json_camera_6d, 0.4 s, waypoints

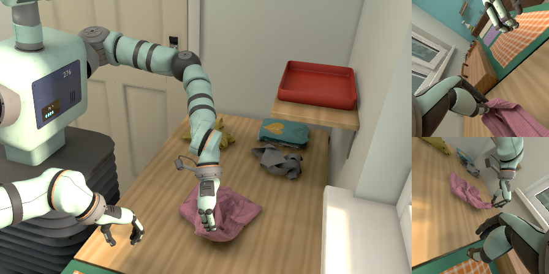R -186 230 771, -3 85 52, 95 -13 27, 30, tips 13 18 104, 18 61 105, 3 61 105. L 9 215 829, 15 89 44, 5 -45 89, 0, tips 12 -31 106, 18 -42 105, 3 -41 106. Base. Camera 723, 2 -85 -52
{"right": {"position": [-0.186, 0.230, 0.771], "rotation": [-0.298, -0.503, 0.811, 0.954, -0.131, 0.269], "gripper": 0.030, "thumb": [0.013, 0.018, 0.104], "index": [0.018, 0.061, 0.105], "middle": [0.003, 0.061, 0.105]}, "left": {"position": [0.009, 0.215, 0.829], "rotation": [-0.988, 0.114, 0.109, 0.047, -0.446, 0.894], "gripper": 0.000, "thumb": [0.012, -0.031, 0.106], "index": [0.018, -0.042, 0.105], "middle": [0.003, -0.041, 0.106]}, "base": [0.000, 0.000, 0.000]}

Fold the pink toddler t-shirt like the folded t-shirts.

{"right": {"position": [-0.174, 0.208, 0.799], "rotation": [-0.361, -0.493, 0.792, 0.932, -0.168, 0.320], "gripper": 0.030, "thumb": [0.012, 0.019, 0.104], "index": [0.018, 0.060, 0.105], "middle": [0.004, 0.060, 0.105]}, "left": {"position": [0.044, 0.164, 0.825], "rotation": [-0.982, 0.175, -0.062, -0.130, -0.405, 0.905], "gripper": 0.000, "thumb": [0.014, -0.047, 0.100], "index": [0.017, -0.033, 0.102], "middle": [0.004, -0.035, 0.103]}, "base": [0.000, 0.000, 0.000]}
